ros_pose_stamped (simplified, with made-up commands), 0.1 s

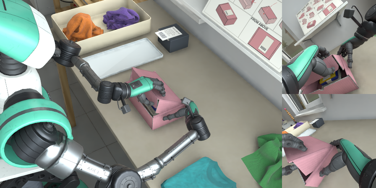R 587 -50 841, -38 72 -58, 89 45 -3, 96, tips 15 -12 123, 21 107 124, 4 106 125, -12 107 122, -28 105 102. L 520 -20 908, 57 -3 -82, -82 -7 -57, 40, tips 15 -20 124, 21 -74 126, 4 -75 125, -13 -75 121, -27 -77 109. Base. Camera 57 -855 1871, 31 64 -70, 91 -42 1
right_pose: {position: {x: 0.5868, y: -0.0497, z: 0.8405}, orientation: {x: -0.474, y: -0.752, z: -0.227, w: 0.398}}
right_gripper: {position: 0.0960}
right_thumb: {thumb_x: 0.0150, thumb_y: -0.0121, thumb_z: 0.1230}
right_index: {index_x: 0.0212, index_y: 0.1069, index_z: 0.1237}
right_middle: {middle_x: 0.0039, middle_y: 0.1064, middle_z: 0.1254}
right_ring: {ring_x: -0.0124, ring_y: 0.1073, ring_z: 0.1218}
right_little: {little_x: -0.0278, little_y: 0.1047, little_z: 0.1020}
left_pose: {position: {x: 0.5204, y: -0.0200, z: 0.9077}, orientation: {x: -0.694, y: 0.655, z: -0.228, w: 0.194}}
left_gripper: {position: 0.0395}
left_thumb: {thumb_x: 0.0151, thumb_y: -0.0200, thumb_z: 0.1244}
left_index: {index_x: 0.0210, index_y: -0.0744, index_z: 0.1256}
left_middle: {middle_x: 0.0041, middle_y: -0.0746, middle_z: 0.1254}
left_ring: {ring_x: -0.0126, ring_y: -0.0754, ring_z: 0.1213}
left_little: {little_x: -0.0273, little_y: -0.0771, little_z: 0.1089}
base: {forward: 0.0000, left: 0.0000, turn_left: 0.000}

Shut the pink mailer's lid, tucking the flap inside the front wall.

right_pose: {position: {x: 0.5857, y: -0.0497, z: 0.8397}, orientation: {x: -0.473, y: -0.753, z: -0.227, w: 0.398}}
right_thumb: {thumb_x: 0.0151, thumb_y: -0.0120, thumb_z: 0.1230}
right_index: {index_x: 0.0212, index_y: 0.1005, index_z: 0.1257}
right_middle: {middle_x: 0.0041, middle_y: 0.1060, middle_z: 0.1258}
right_ring: {ring_x: -0.0124, ring_y: 0.1064, ring_z: 0.1220}
right_little: {little_x: -0.0278, little_y: 0.1049, little_z: 0.1021}
left_pose: {position: {x: 0.5094, y: -0.0208, z: 0.8912}, orientation: {x: -0.686, y: 0.651, z: -0.244, w: 0.213}}
left_gripper: {position: 0.0272}
left_thumb: {thumb_x: 0.0152, thumb_y: -0.0221, thumb_z: 0.1244}
left_index: {index_x: 0.0209, index_y: -0.0742, index_z: 0.1256}
left_middle: {middle_x: 0.0041, middle_y: -0.0743, middle_z: 0.1254}
left_ring: {ring_x: -0.0126, ring_y: -0.0752, ring_z: 0.1213}
left_little: {little_x: -0.0272, little_y: -0.0769, little_z: 0.1089}
